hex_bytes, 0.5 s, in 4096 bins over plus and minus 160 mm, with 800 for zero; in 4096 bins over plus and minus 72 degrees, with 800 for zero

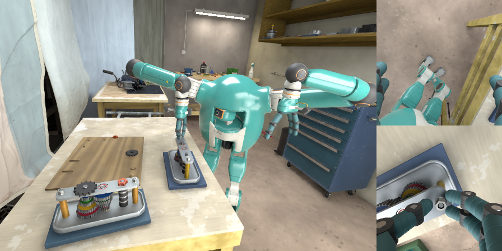R -13 375 848, 0 100 -1, 20 1 98, 15, tips 0 -17 145, 12 16 146, -12 15 146. L 394 286 727, 0 100 0, -90 0 -43, 126, tips 0 75 145, 12 -74 147, -12 -74 147. Base. Camera 503, 3 36 93, 100 -7 0

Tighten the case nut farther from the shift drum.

7F07FE7FD8007FB667E5680081A8008007DD8008007E3800800800800800800800000800800800800800800800800800800800800
